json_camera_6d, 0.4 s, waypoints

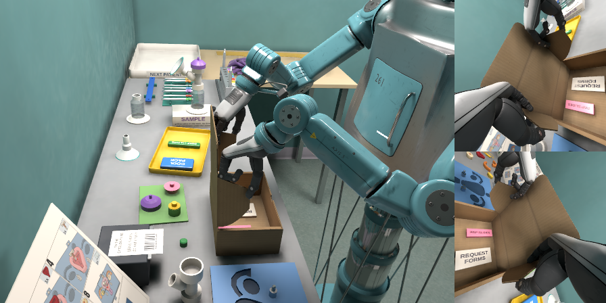R -4 -37 1000, -13 76 64, -76 34 -56, 23, tips 15 20 125, 15 73 126, 6 44 74. L 22 81 807, -10 93 36, 88 25 -40, 25, tips 16 -19 124, 16 -73 125, 6 -44 75. Base. Camera 684, 6 -85 -52
{"right": {"position": [-0.004, -0.037, 1.000], "rotation": [0.640, 0.556, -0.530, -0.757, 0.341, -0.557], "gripper": 0.023, "thumb": [0.015, 0.020, 0.125], "index": [0.015, 0.073, 0.126], "middle": [0.006, 0.044, 0.074]}, "left": {"position": [0.022, 0.081, 0.807], "rotation": [0.458, -0.277, 0.845, 0.884, 0.247, -0.398], "gripper": 0.025, "thumb": [0.016, -0.019, 0.124], "index": [0.016, -0.073, 0.125], "middle": [0.006, -0.044, 0.075]}, "base": [0.000, 0.000, 0.000]}

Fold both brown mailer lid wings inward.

{"right": {"position": [-0.001, -0.033, 0.999], "rotation": [0.772, 0.486, -0.409, -0.615, 0.411, -0.673], "gripper": 0.010, "thumb": [0.015, 0.029, 0.125], "index": [0.015, 0.063, 0.126], "middle": [0.006, 0.044, 0.074]}, "left": {"position": [0.024, 0.082, 0.811], "rotation": [0.611, -0.222, 0.760, 0.780, 0.329, -0.532], "gripper": 0.015, "thumb": [0.015, -0.024, 0.124], "index": [0.015, -0.066, 0.125], "middle": [0.006, -0.044, 0.073]}, "base": [0.000, -0.001, 0.000]}
